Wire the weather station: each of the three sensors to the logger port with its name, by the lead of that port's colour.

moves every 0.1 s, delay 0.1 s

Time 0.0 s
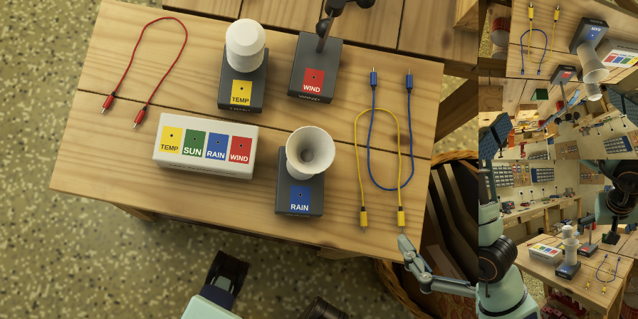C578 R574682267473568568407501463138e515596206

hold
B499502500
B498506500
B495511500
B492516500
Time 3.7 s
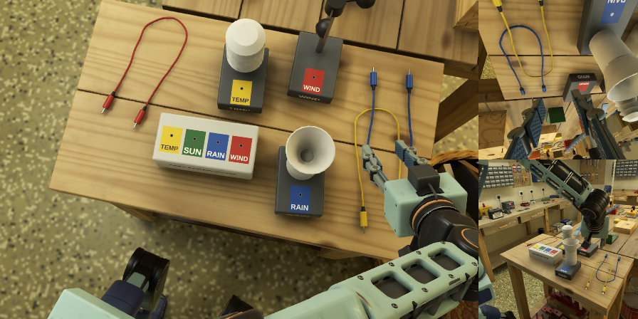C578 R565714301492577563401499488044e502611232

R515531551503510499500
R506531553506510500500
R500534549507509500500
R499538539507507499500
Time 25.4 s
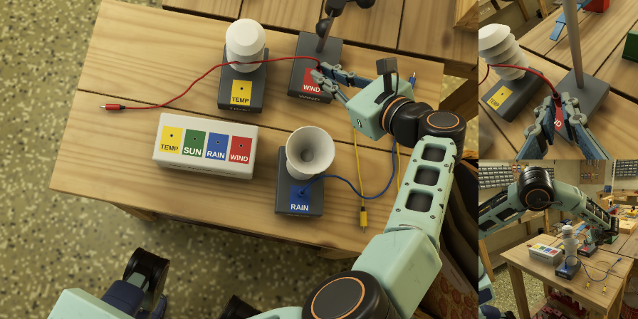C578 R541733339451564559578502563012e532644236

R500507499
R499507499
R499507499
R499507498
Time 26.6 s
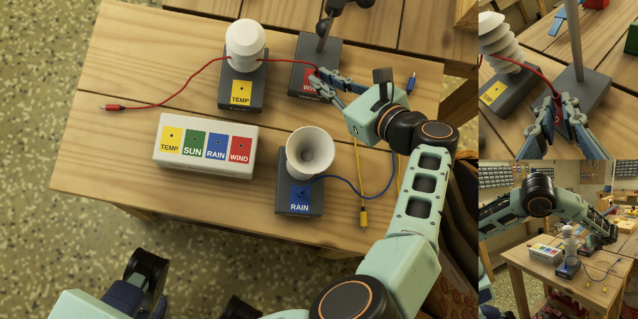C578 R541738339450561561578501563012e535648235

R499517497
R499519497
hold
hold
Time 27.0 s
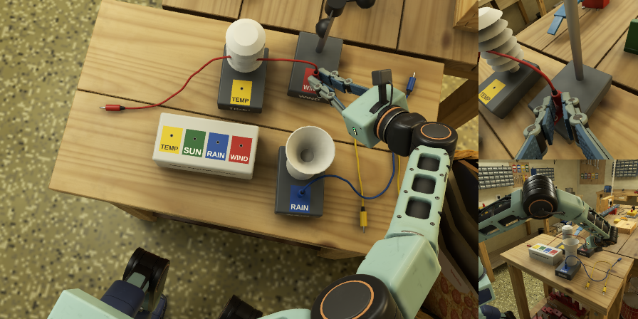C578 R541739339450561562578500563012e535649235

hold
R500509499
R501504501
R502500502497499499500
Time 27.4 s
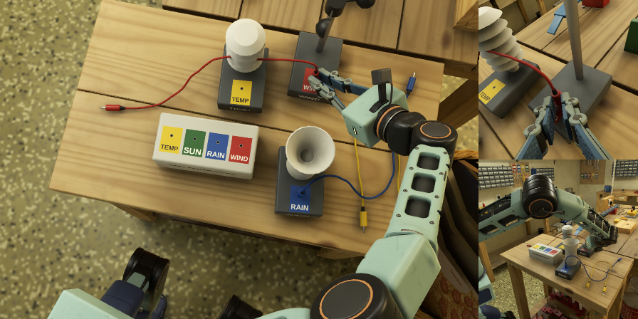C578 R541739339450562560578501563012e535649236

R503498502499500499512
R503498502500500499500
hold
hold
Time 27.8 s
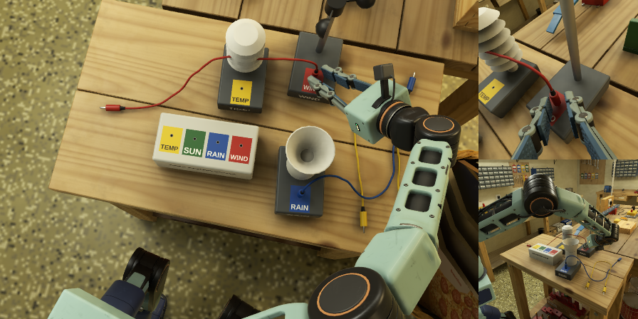C578 R542739340450563559577501564024e534649237

hold
hold
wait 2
R506492492
R512483484499500500500
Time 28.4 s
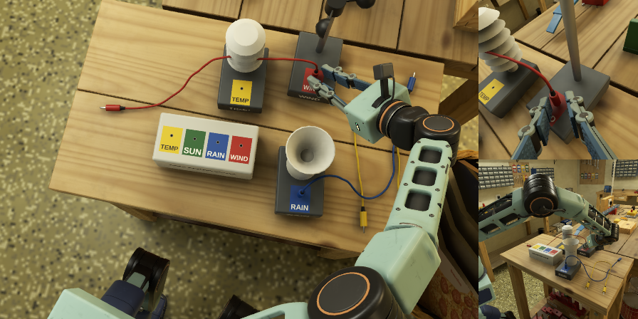C578 R543738339450563559577501563024e534648236

R519477476493501499500
R522478474485502497500
R522484473478504496500
R520491473474505495500
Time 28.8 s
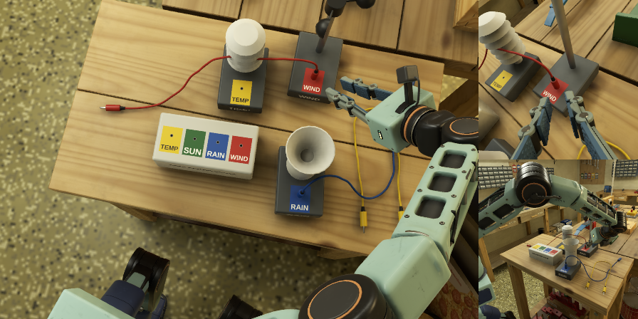C578 R552729328455576548580510559024e529639237

R519497474472505493500
R521500473471506492500
R520501473472507491500
R521502472472507491520
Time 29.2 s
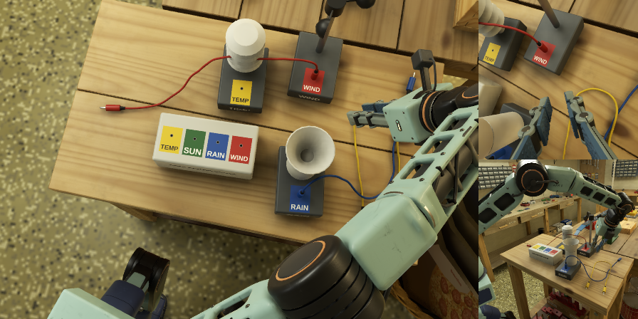C578 R561728316468593517587522544024e522636247

R521501472472507490500
R521502472473507489500
R521501472473507487500
R520501472474507486500
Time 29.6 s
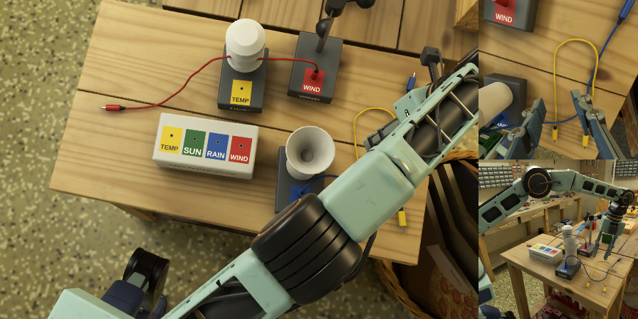C578 R570727304483597482594522525044e518642259

R520502473474507486500
R520505472474507485500
R515515475476507485500
R510523478479506486500
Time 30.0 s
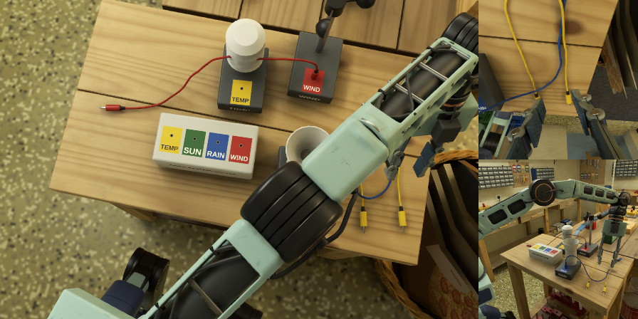C578 R578729292499586449599507509044e516653269

R505527483486503491500
R502525487
R501516492499500499500
hold
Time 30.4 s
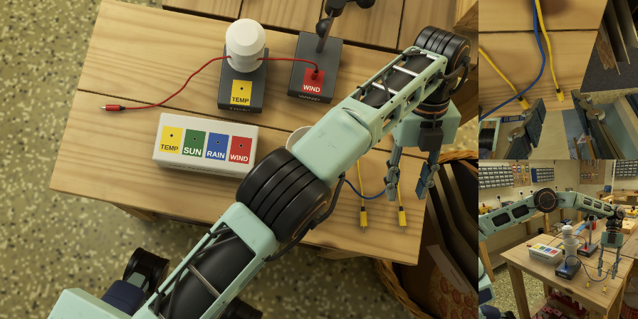C578 R580739286504579439600500506044e515658273

hold
hold
hold
hold
R500504494500500500483
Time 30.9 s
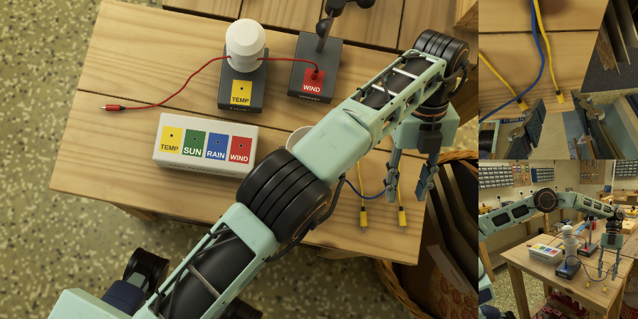C578 R580739286504579439600500506044e515658273

R500508487499501500500
R501510483
R501512485500501500500
R500511488
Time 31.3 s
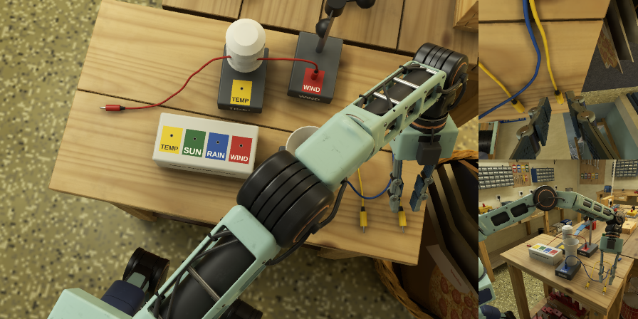C578 R580743280503579438600500505027e515656271

R500509491
hold
hold
R500500500
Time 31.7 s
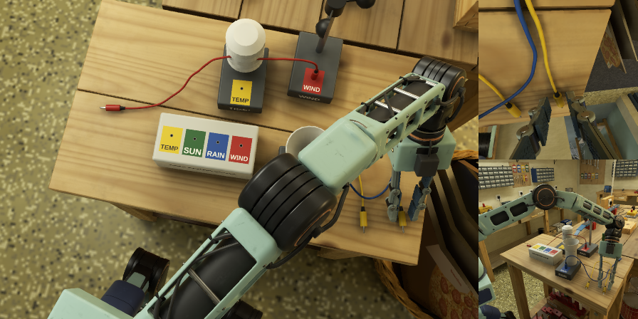C578 R580746278503579438600500505027e515655271

R500500500500500500473
hold
R500500500
hold
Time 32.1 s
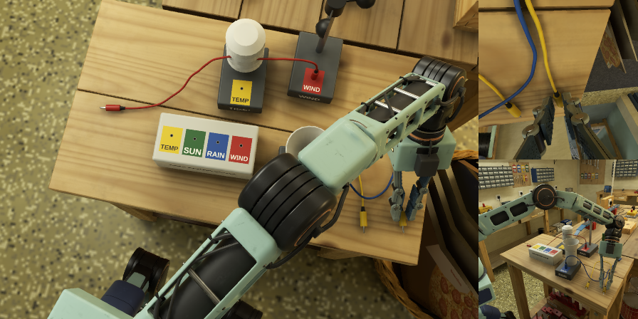C578 R580746278503579438600500505012e515655271

hold
hold
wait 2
R500488502
R499475505501500500500
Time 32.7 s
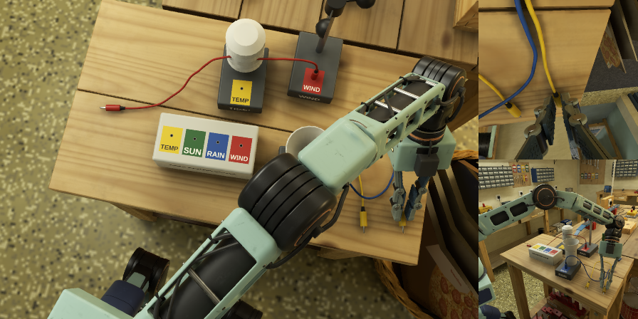C578 R580744278503579438600500505012e515654270

R497462512504501498500
R494456519508503495500
R490457525515505492500
R488463528521506489500
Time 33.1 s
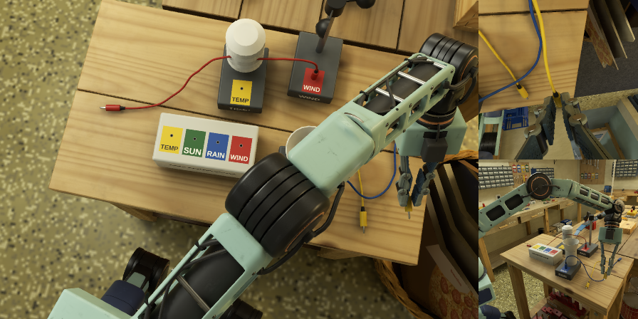C578 R577727286507586449600492500012e509640267

R486469532525507489500
R483474534525507490500
R478478534525508490500
R472482534526508491500
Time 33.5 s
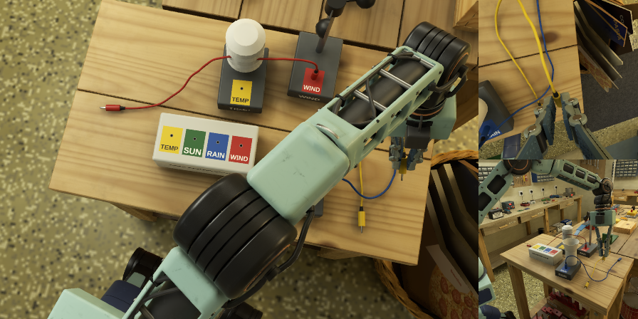C578 R570715300519597482596478484012e496620256

R468486532527508492500
R466490530526508493500
R464493528526507494500
R462496527527507494500
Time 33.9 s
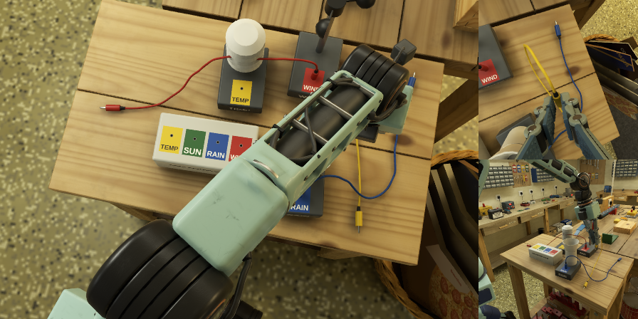C578 R555711313530594517591478464012e482606243

R462497524527507495500
R462499524527507496500
R461500523527506497500
R457501522527505498500
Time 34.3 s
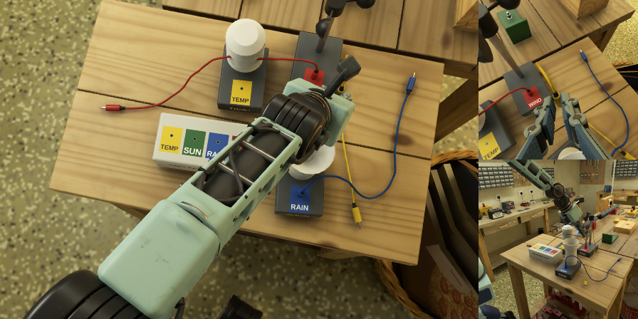C578 R538711324539577550585490448012e470601235

R453502520522504498500e476498505
R448504518517503499500e477500508
R446508510509502499500e476501507
R444514505
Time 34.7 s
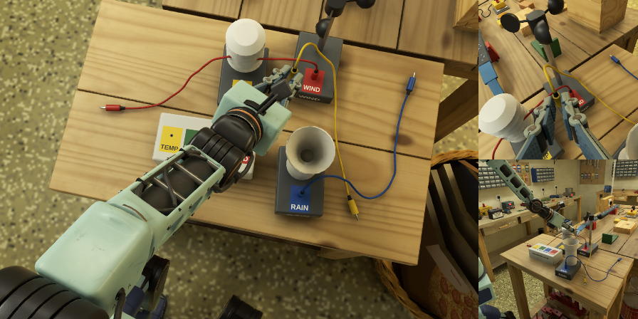C578 R516713331543562566582502443012e460600237

R450523502
R462530502
R479530503
R493525504
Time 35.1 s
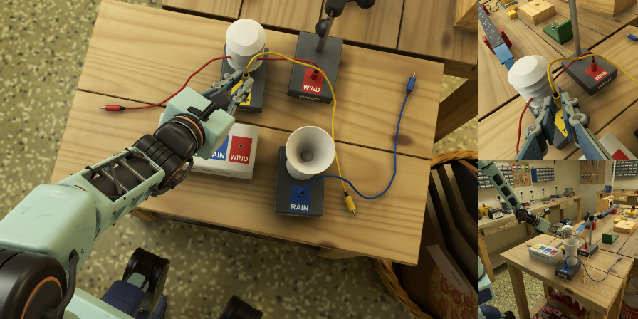C578 R500724332544562566582502443012e452604246

R499514503
R500504501
hold
R500500501
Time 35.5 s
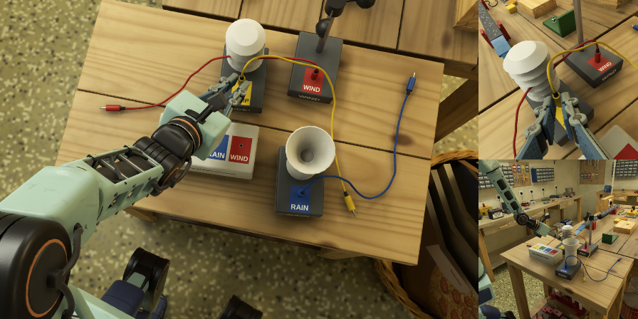C578 R500727333543562566583503444012e453606250

R500501501
R500503502501500499500
R500505502
R500507502
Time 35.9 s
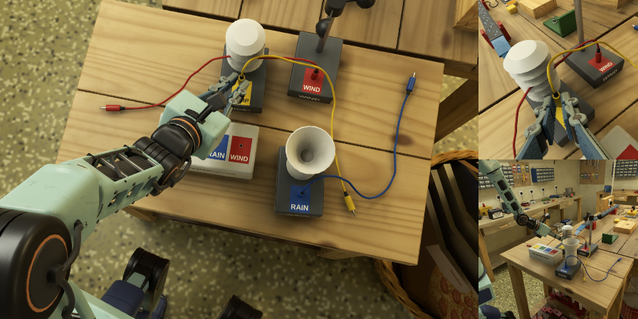C578 R499729333543561566583502444012e452607252

R500507501
R500507500
R500506500
R500506499
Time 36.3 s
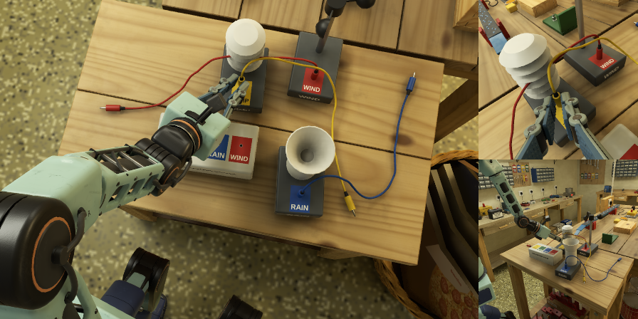C578 R500732334543561566583502444012e452609255

R500507499
R500507498
R499507498
R499508498
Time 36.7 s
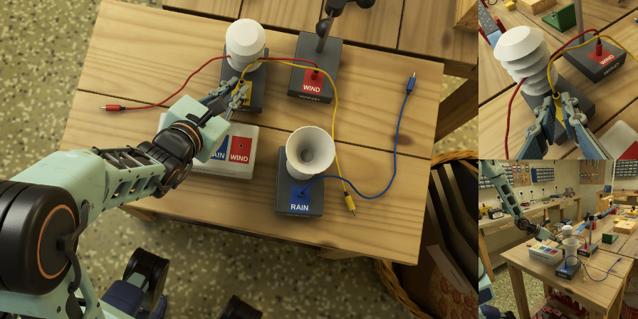C578 R499734333543561567583503444012e453610258

R500509499
R500509499499500500500
R500510499
R500512499
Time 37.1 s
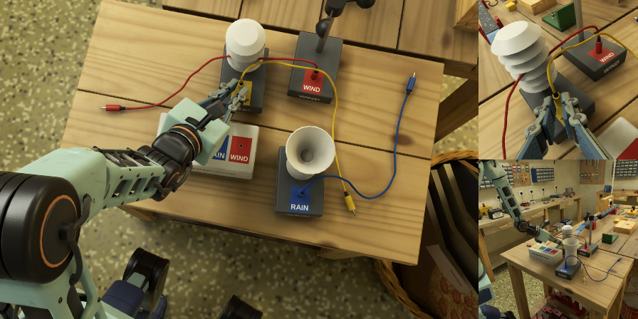C578 R499736333544559568583502444012e452612261

R500514499
R500514498
R499515498
R499516498
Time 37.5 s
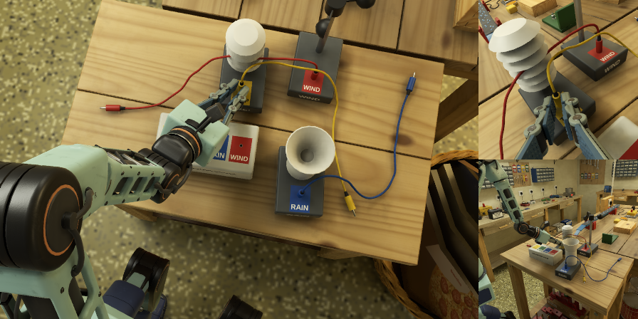C578 R499737333545558568583503444013e452614263

hold
hold
hold
R500508498
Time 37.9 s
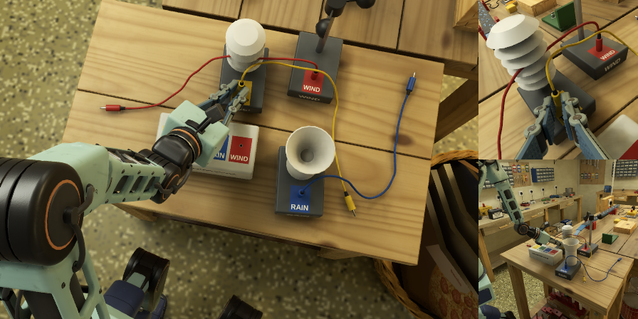C578 R499738333545558568583503444012e452615264

R500504499
R500503500
R500501500498500501512
hold
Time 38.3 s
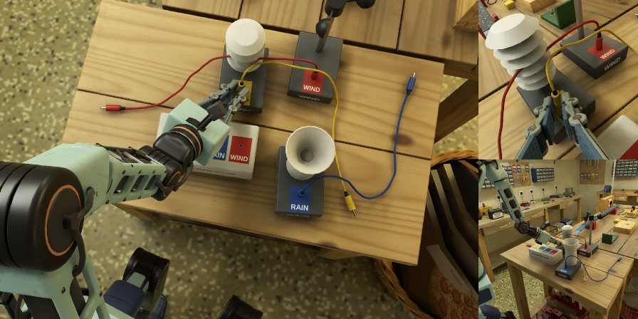C578 R499738333544560567583502444014e453613262

hold
R501500500
hold
hold
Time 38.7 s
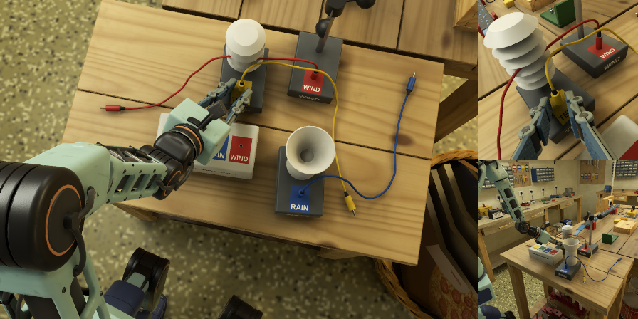C578 R500738333544561566583502444024e453613262

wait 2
R495489496501500499500
R488477491501500500500
R478470486500502506500
R470473488498504513500
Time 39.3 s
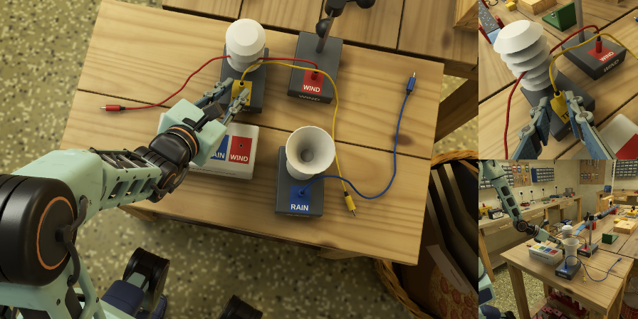C578 R496732331543560567582503443024e451607251

R466489501495505521500
R466505516492505527500
R466510524490505529500
R466506524490505529500
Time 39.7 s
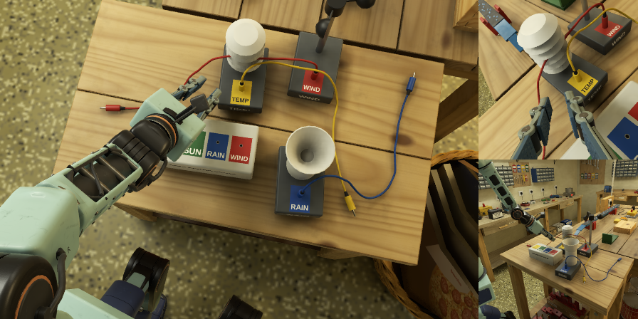C578 R482729333526577558573523436024e452603244

R463499523490505529500
R464495518489504528500
R465490513488504528500
R469488507486504527520
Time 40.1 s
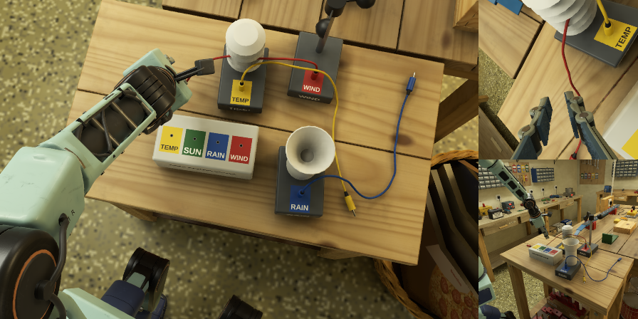C578 R467728341494590543555539426024e451606250

R474487501485505526500
R479488496484507525500
R486491490482509523500
R493496485480511521500
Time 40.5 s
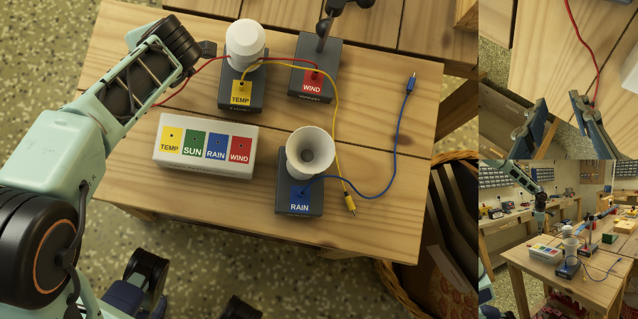C578 R456723341463590525532537413044e455610258

R498503481479512519500
R500511480479513517500
R495523483481512515500
R490534485483510513500
